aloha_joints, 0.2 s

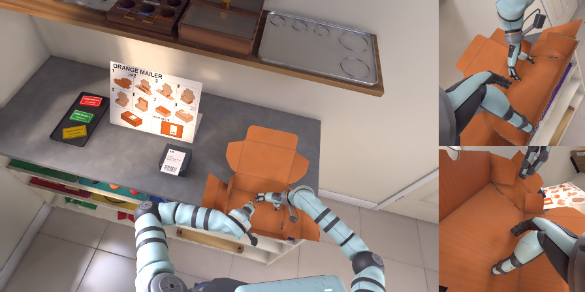R joints 56 34 -58 80 98 -61 -18, 502 -38 874, 1 2 -100, 22 98 2, 76, tips 13 -5 104, 18 83 106, 3 84 105. L joints 53 41 -60 130 65 -109 102, 390 54 965, 1 0 -100, -95 32 -1, 81, tips 12 10 103, 18 -89 104, 3 -90 106. Torso joints 304. Base. Camera 33 168 1967, 54 5 -84, 22 -97 9
[0.919, 0.711, -1.039, 2.265, 1.127, -1.904, 1.786, 1.00, 0.012, 0.010, 0.103, 0.018, -0.089, 0.104, 0.003, -0.090, 0.106, 0.973, 0.588, -1.014, 1.388, 1.706, -1.066, -0.309, 0.94, 0.013, -0.005, 0.104, 0.018, 0.083, 0.106, 0.003, 0.084, 0.105, 0.304, 0.000, 0.000, 0.000]

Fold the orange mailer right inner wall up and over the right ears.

[0.854, 0.627, -1.122, 2.185, 0.981, -1.916, 1.873, 1.00, 0.012, 0.010, 0.103, 0.018, -0.089, 0.104, 0.003, -0.090, 0.105, 0.975, 0.579, -1.023, 1.370, 1.704, -1.072, -0.310, 0.95, 0.014, -0.004, 0.105, 0.018, 0.083, 0.106, 0.003, 0.086, 0.106, 0.303, 0.000, 0.000, 0.000]
